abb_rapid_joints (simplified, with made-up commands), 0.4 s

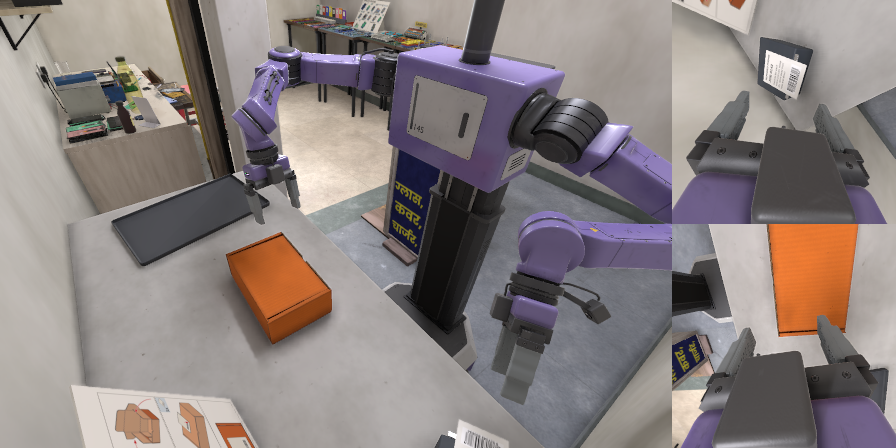R joints 95 46 82 99 -52 -87 -16, 507 -132 988, 0 26 -97, 100 4 1, 90. L joints 144 111 29 136 -117 -91 0, 441 425 976, 58 29 -76, -67 -36 -65, 94. Torso joints 781. Base. Camera 792 462 1465, -48 -61 -63, -79 61 0
T_ROB_R: MoveAbsJ [95.2,46.2,81.6,99.1,-51.7,-87.1,-16.4], v10, fine, tool0;
T_ROB_R: g_MoveTo 89.9;
T_ROB_L: MoveAbsJ [143.7,111.3,29.0,135.9,-116.6,-91.0,0.2], v10, fine, tool0;
T_ROB_L: g_MoveTo 93.6;
Set_torso [781.1];
Set_base [0.0,0.0,0.0];

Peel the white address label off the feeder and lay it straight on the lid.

T_ROB_R: MoveAbsJ [95.3,46.5,81.5,99.5,-51.7,-87.0,-16.4], v40, fine, tool0;
T_ROB_L: MoveAbsJ [143.8,111.1,28.9,135.9,-116.6,-91.1,0.5], v50, fine, tool0;
Set_base [2.2,0.0,-0.2];
